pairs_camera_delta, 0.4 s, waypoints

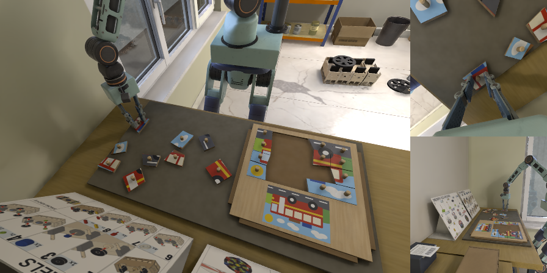R -269 -66 757, 8 63 78, -70 59 -40, 31. Base. Camera 576, -7 -62 -78

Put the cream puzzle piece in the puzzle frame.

position x=+0 y=+0 z=+0 grip=-31
